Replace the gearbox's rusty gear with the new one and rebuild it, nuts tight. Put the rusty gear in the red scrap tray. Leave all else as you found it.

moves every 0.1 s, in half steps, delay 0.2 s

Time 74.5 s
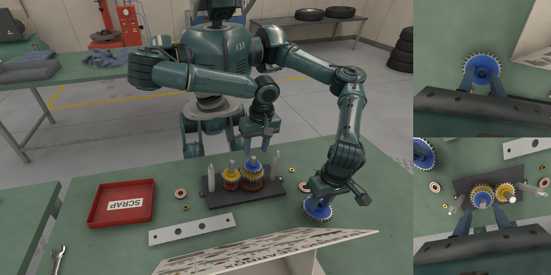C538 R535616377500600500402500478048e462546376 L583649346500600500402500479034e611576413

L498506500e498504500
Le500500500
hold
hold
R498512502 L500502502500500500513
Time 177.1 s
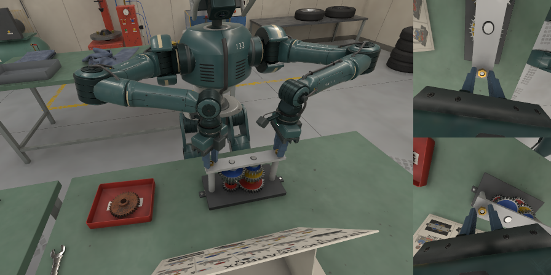C538 R499621370500600500566500575026e425556378 L557622381500600500490500599026e620559421

hold
hold
R500500498500504500500 L500500500500504500500
R500500498500524500500 L500500500500524500500
R500500498500550500500 L500500500500550500500
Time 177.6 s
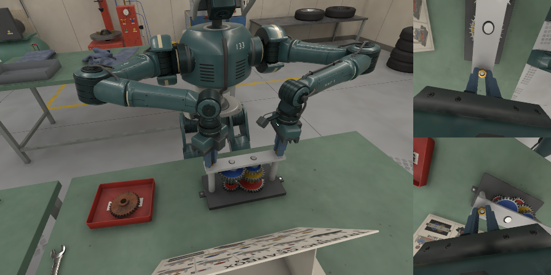C538 R499621370500600500566500575016e425556378 L557622381500600500490500599016e620559421

R500500498500580500500 L500500500498580500500
R500500498498600500500e500490500 L500500500498598500500e500500502
R500500498498608500500 L500500500498606500500
R500500498500612500500 L500500502498610500500
R498500498500610500500 L500500502498610500500
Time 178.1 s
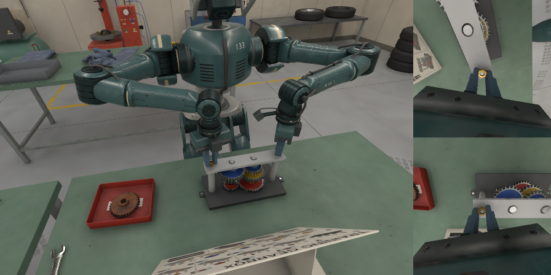C538 R499621370500600500595500533016e425555378 L557622381500600500541500591016e620560421

R498500498498612502500e502490500 L500500502500612500500e500498500
R498500498498614502500 L500500502500612500500
R498500498500614502500 L500500502498612500500
R498500500500612500500e500490502 L502500502498610500500
R498500500498612502500 L502500502498612500500
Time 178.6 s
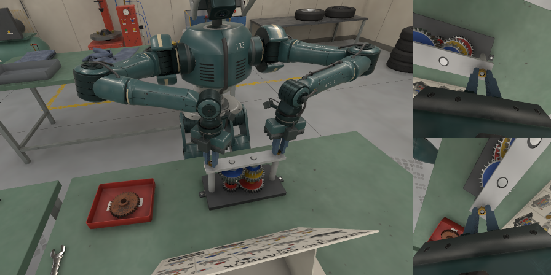C538 R499622370500600500579500438016e426554378 L557622381500600500599500515016e620561420

R498500500500612502500 L502500502500612500500e503498503
R496500499500612502500 L502500502500610500500
R496500499500612502500 L502500502498610500500
R498500500500610502500e500486502 L502500500498610500500
R498500502500612502500 L502500500498610500500
